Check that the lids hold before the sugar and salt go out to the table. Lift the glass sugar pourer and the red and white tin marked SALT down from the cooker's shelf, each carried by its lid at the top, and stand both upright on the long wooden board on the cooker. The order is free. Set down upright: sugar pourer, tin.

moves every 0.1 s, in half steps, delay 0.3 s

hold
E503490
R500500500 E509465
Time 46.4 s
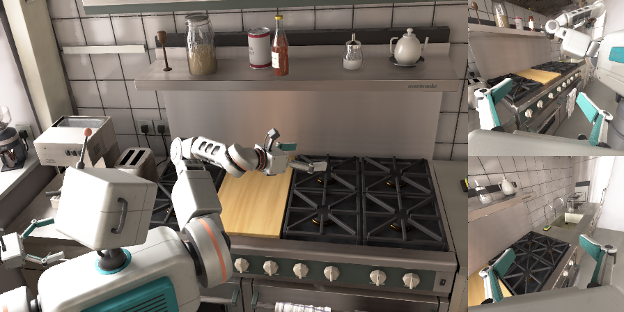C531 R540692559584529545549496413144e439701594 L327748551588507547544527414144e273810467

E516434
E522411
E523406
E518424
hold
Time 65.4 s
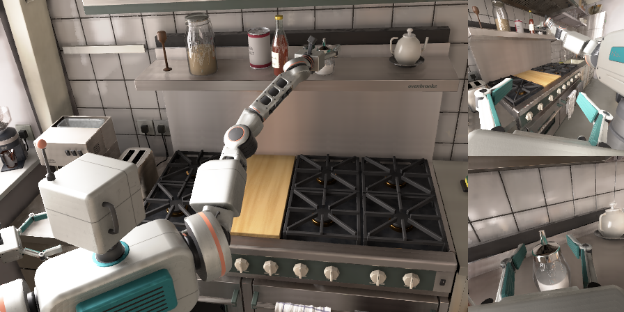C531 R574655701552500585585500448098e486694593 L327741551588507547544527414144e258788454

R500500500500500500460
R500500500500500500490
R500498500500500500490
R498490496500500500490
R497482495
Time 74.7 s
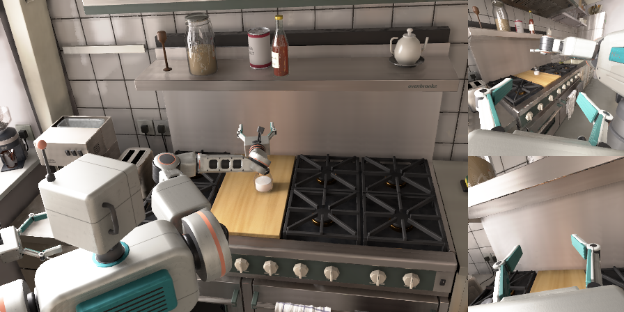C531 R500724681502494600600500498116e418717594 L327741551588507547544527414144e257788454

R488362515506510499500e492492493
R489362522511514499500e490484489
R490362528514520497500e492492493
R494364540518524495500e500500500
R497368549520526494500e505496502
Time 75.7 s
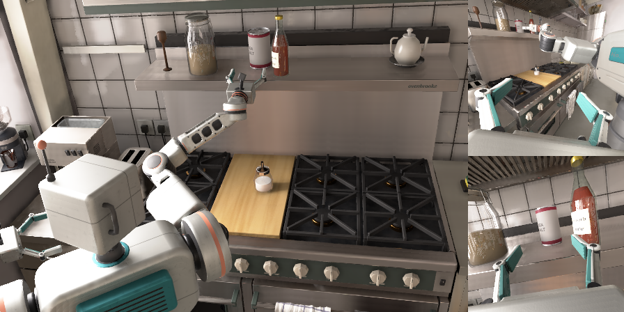C531 R496668692523481595597499476116e414713591 L327741551588507547544527414144e257788454

R517422575514518497500
R518452565
R520478551e560492523
R514494531e539504518
R508500516502500499500e522510511
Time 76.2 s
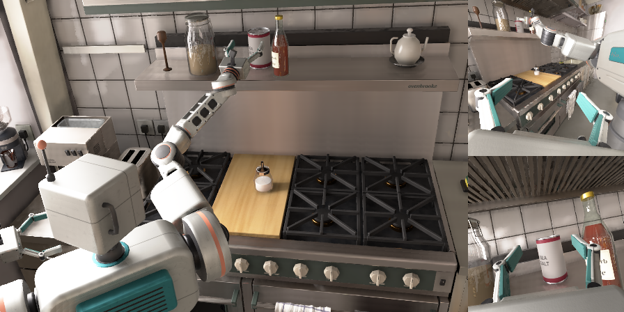C531 R498645707538468587592500460116e424704593 L327741551588507547544527414144e257788454

Re509506504
hold
hold
hold
hold
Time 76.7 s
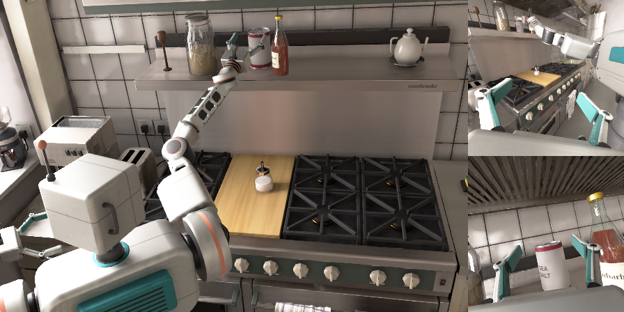C531 R500642713539466585591500458116e431703596 L327742551588507547544527414144e257788454

hold
R501502502
hold
hold
R501502502
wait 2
R504500507
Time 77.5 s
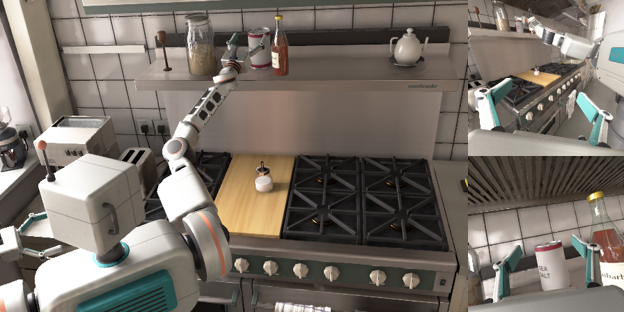C531 R500642714539465585591500458116e432703596 L327741551588507547544527414144e257788454

R507502517
R516504535
R522508550498500501500
R528510562
R527510565
R525508557
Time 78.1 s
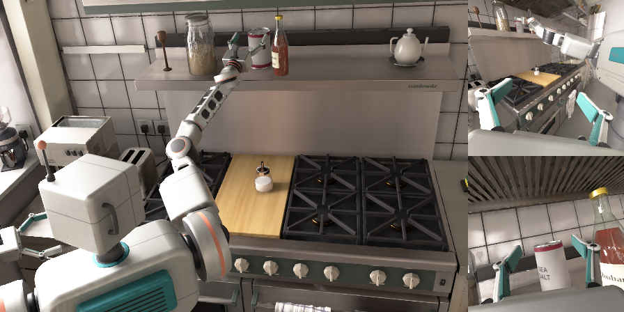C531 R502643717540465585591500458116e435703597 L327741551588507547544527414144e257788454

R521506548499498498500
R510508540
R507500526
R506488511
R507484501
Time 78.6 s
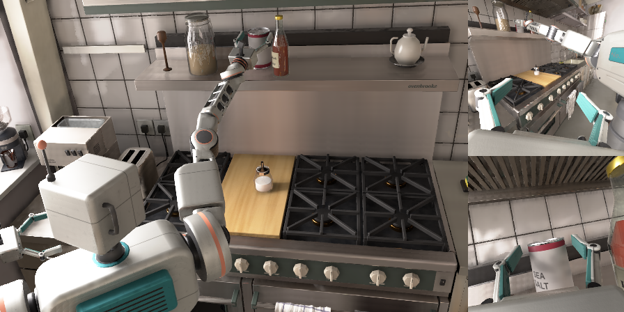C531 R507646729540466585591500458116e454697599 L327741551588507547544527414144e257788454

hold
R502496499501500502500
hold
R499502503500500500460
R500502500500500500460e497498499
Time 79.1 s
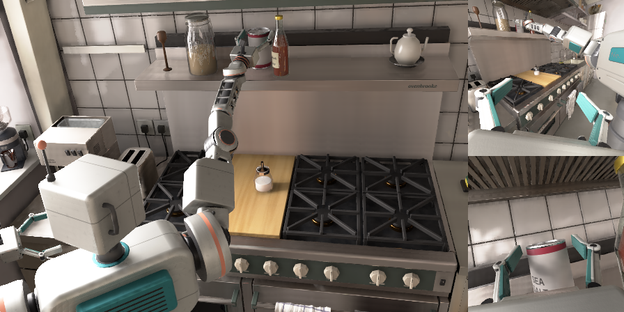C531 R509644731539466585591499458116e469698598 L327741551588507547544527414144e257788454

R500500500500500500460e497496499
hold
R500500500500500500460
R500500500500500500490
R500500500500500500490
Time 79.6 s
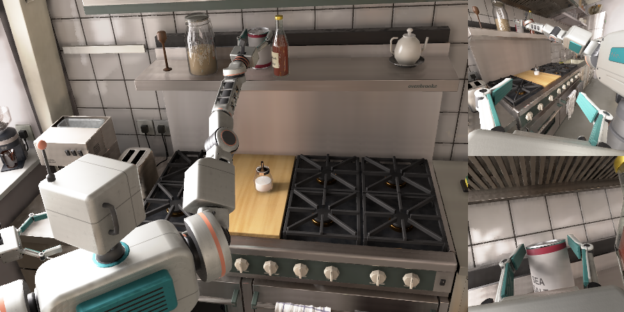C531 R508644732539466585591500458091e469698598 L327741551588507547544527414144e257788454

R499498498500500500490
R498494496
R490502498499498498500
R486498487
R490498473497500499500
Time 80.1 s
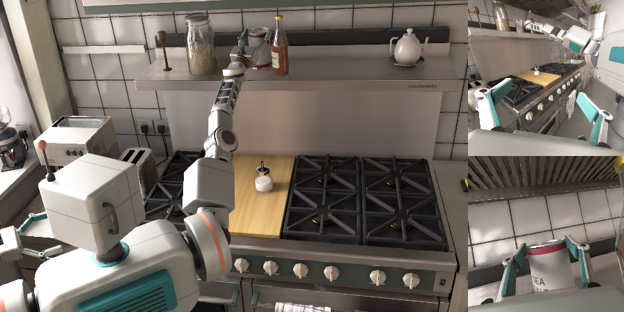C531 R508644732540466585591500458091e469697598 L327741551588507547544527414144e257788454

R495496464498504501500e397522507
R493492461500504500500e409542512
R487490459e425556517
R479488452
R468488444
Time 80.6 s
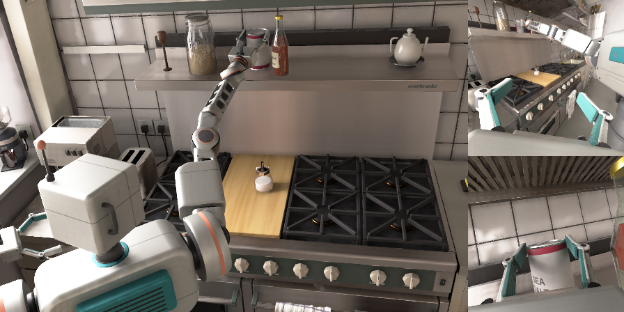C531 R507644728539467586591500459091e456696598 L327742551588507547544527414144e257788454

R464488436
R466486432
R473490440
R478494450
R487496466
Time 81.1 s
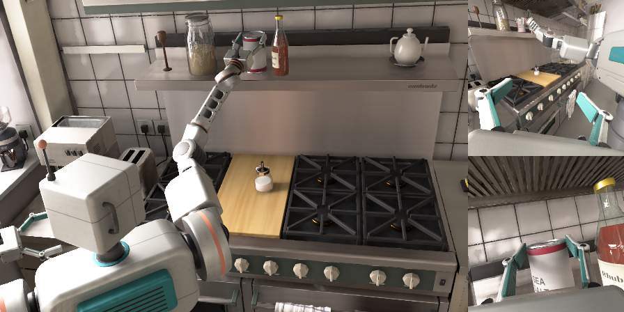C531 R502644718540468586591500458091e440708601 L327741551588507547544527414144e257788454

R492498477
R498500488
R499500494502500499532
R498500496
hold
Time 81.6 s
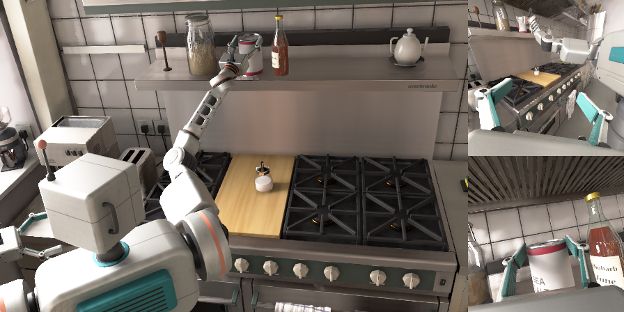C531 R498644710540467586591500458091e431714600 L327741551588507547544527414144e257788454

hold
hold
hold
hold
hold
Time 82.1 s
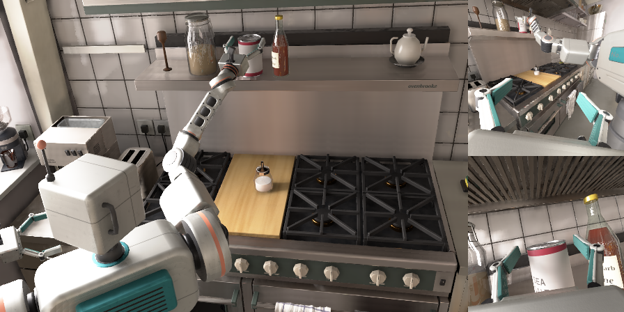C531 R498644709540466585591500458123e430716600 L327741550588507547544527414144e257788454

hold
hold
R503500505493498504500
R504498507483496507500
R506494511474492511500e511418478
R507494512468492512500e520404474
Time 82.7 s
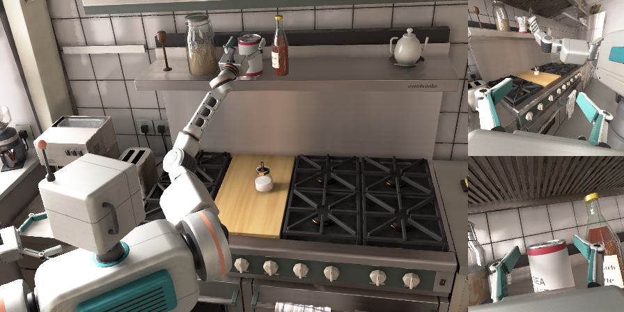C531 R498644709540466585591500458123e430716600 L327741551588507547544527414144e257788454

R506494515465490514500
R506496515465492514500
R507498514474494511500
R509498513
R506500511493498504500
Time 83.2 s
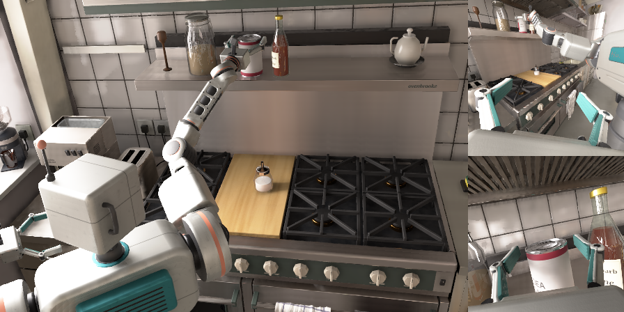C531 R499643712537483591593499462123e433702596 L327741551588507547544527414144e257788454

hold
hold
hold
hold
R500500500500500500460
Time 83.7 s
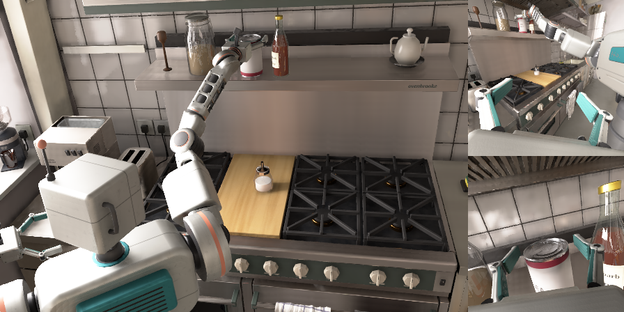C531 R500643715535496593594500465123e440694595 L327741551588507547544527414144e257788454

R500500500500500500460
R500500500500500500460
hold
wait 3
R500500500500500500460
R500500500500500500460
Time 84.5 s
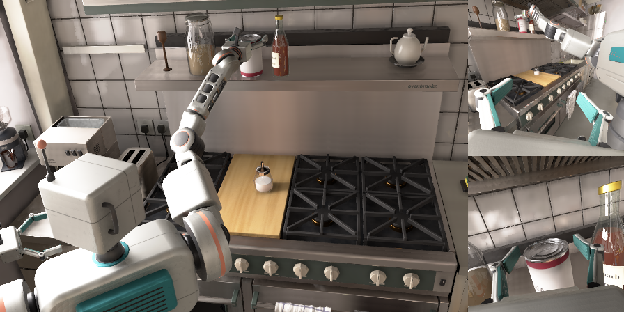C531 R500643714535497594594500465123e441694595 L327741551588507547544527414144e257788454

R500500500500500500490
R499496498500500500490
R498490496500500500490
R498482492
R497476490
R498474488
R497480490
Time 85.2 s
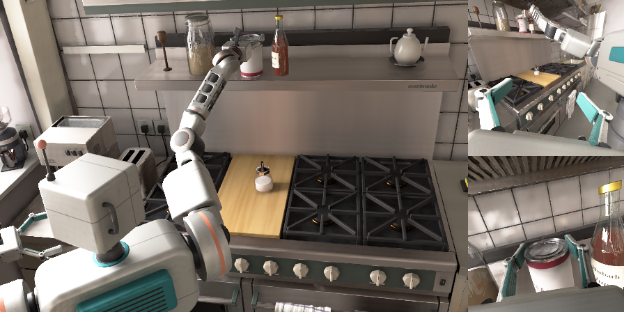C531 R500643715535497594594500465090e441694595 L327741551588507547544527414144e257788454

R499486494
R499492498
hold
hold
hold
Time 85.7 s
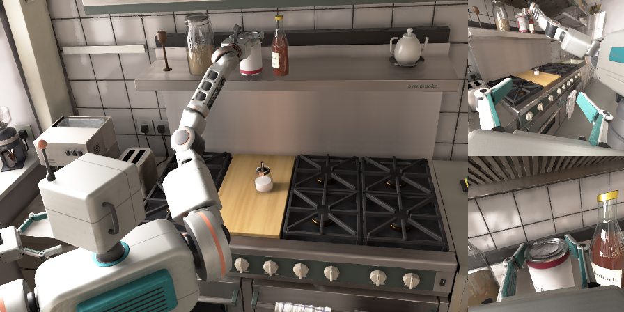C531 R500640713535497594594500465090e441692594 L327741551588507547544527414144e257788454

hold
R498496496
R497494495
hold
hold
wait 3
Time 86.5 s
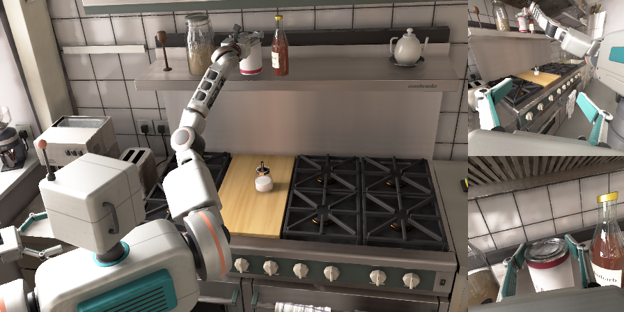C531 R500639713535497594594500465090e441692594 L327741551588507547544527414144e257788454

Re510518511
R501496497e516532517
Re524540524
Re526542524
Re530540523
Re531538520
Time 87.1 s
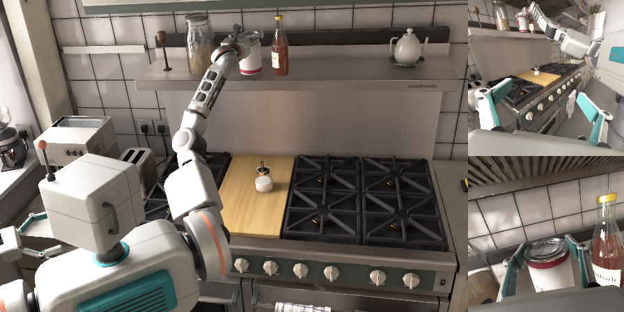C531 R500639713535497593594500465090e442694595 L327742551588507547544527414144e257788454

Re534536518
R499496498e538534516
R499496498e541532514
Re545530512
Re547524511
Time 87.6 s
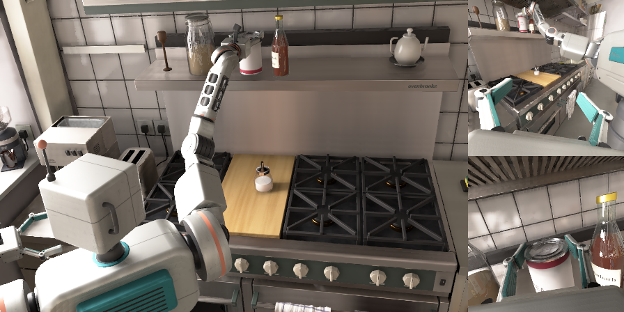C531 R500639713535497593594500465090e448702600 L327741551588507547544527414144e257788454

R495498491
R493496479e513530507
R484496452
R477494422
R469494394
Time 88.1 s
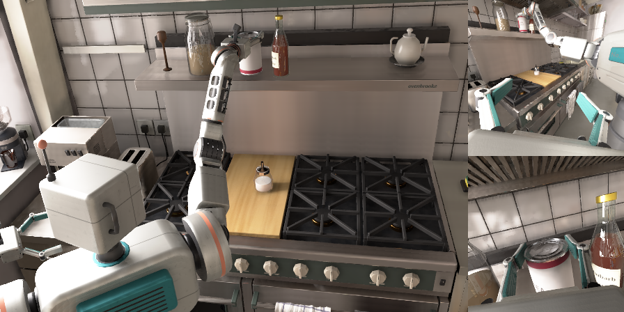C531 R500639712535497594594500465090e457707603 L327741551588507547544527414144e257788454

R465494374502500499500
R463500370
R466508376
R470532392
R477566406
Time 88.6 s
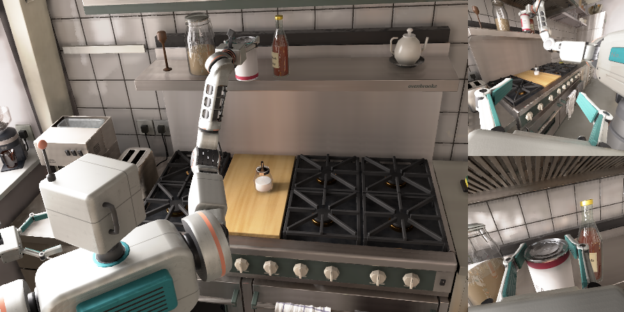C531 R494639694535497594594500465090e452717605 L327741551588507547543527414144e257788454

R483600425
R489622440
R495634455e495636491
R497638465e498640483
R500642470
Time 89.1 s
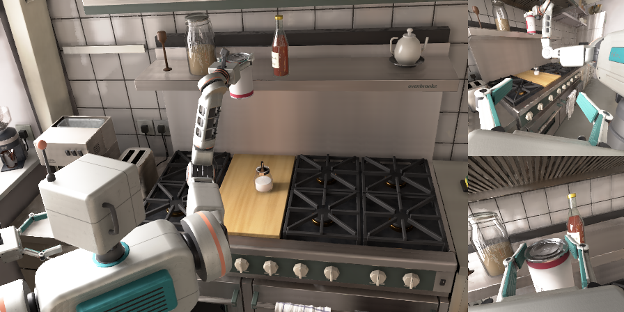C531 R488651674535496594594500465090e446732606 L327741551588507547543527414144e257788454

R500644475
R502644478
R505644479
R505644479e514642432
R504644478e517638421
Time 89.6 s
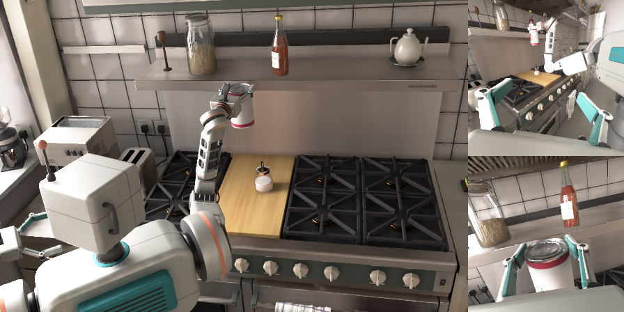C531 R487680667534496594594500466090e445761602 L327741551588507547544527414144e257788454

R502642478
R500642479
R500640479
R501640481
R501642481
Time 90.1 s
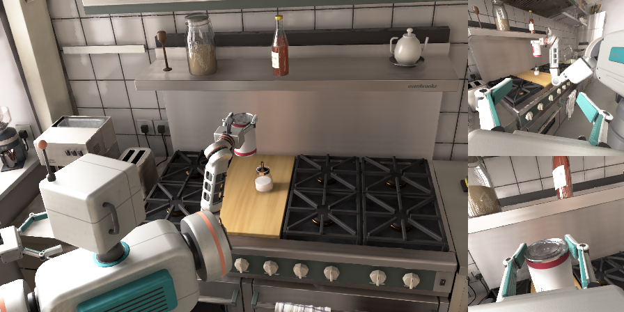C531 R488710663535496594594500465090e447791588 L327741551588507547543527414144e257788454

R501642484e534594362
R501642484e572586358
R500640487e591572359
R500628491e566552377
R499606494e542534399
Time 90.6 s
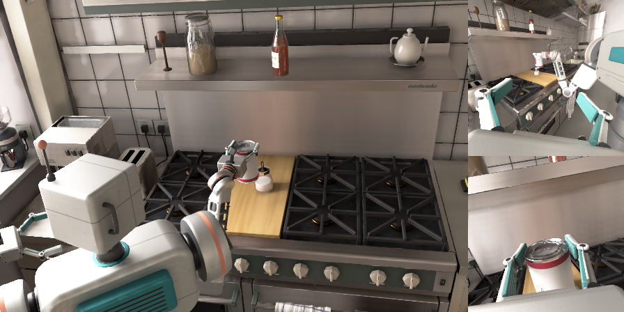C531 R488740660535496594594500465090e448814562 L327741551588507547543527414144e257788454

R500580496e530520428
R498558496e527512449
R501542497e521508466
R499530498
R500520500
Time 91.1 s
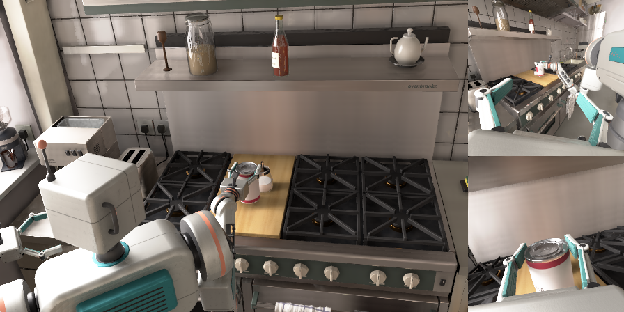C531 R488763658535496594594500465090e460824538 L327741551588507547544527414144e257788454

hold
hold
hold
R500498500
hold
hold
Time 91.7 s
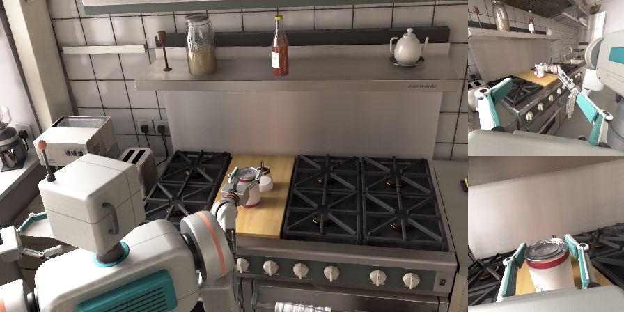C531 R488769658535496594594500465090e462826533 L327741551588507547544527414144e257788454

hold
hold
R500498500500500500500
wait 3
R499500498500500500526
hold
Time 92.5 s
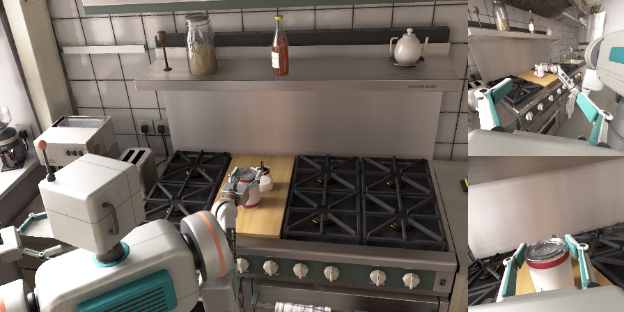C531 R488769659535497594594500465090e463825533 L327741551588507547544527414144e257788454

hold
R500500500
hold
hold
R499498498
R498490492502502499500
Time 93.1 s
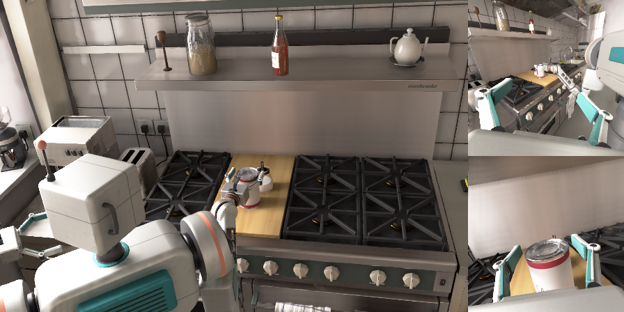C531 R488768658535497594594500465116e463825533 L327741551588507547544527414144e257788454

R496476484502506499500
R490450472502514499500e465496523
R486426460500518500500e462490540
R483410450500522500500e447484553
R485412449501522502500
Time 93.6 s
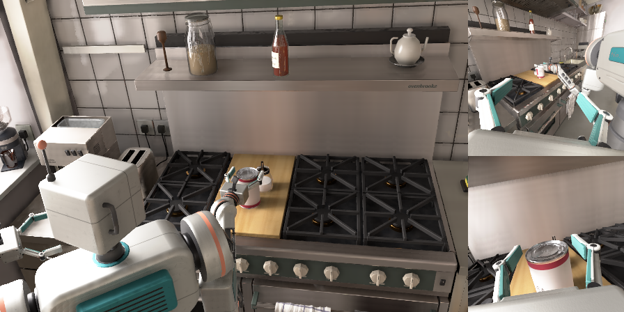C531 R487766657537496593593500463116e462825533 L327741551588507547544527414144e257788454

R487430457501518502500
R490452469500512500500
hold
hold
hold
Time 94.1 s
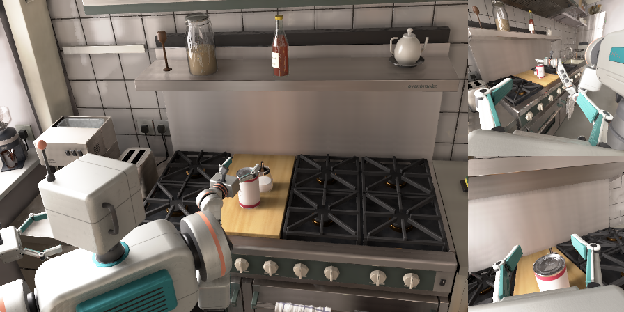C531 R484750648549496587587500451116e451823542 L327741551588507547544527414144e257788454

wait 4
R499500503
hold
R501500502
hold
hold
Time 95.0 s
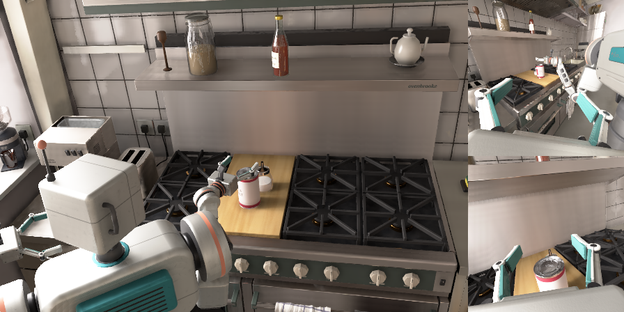C531 R484748646551496586586500449116e447822544 L327741551588507547544527414144e257788454

hold
hold
hold
hold
hold
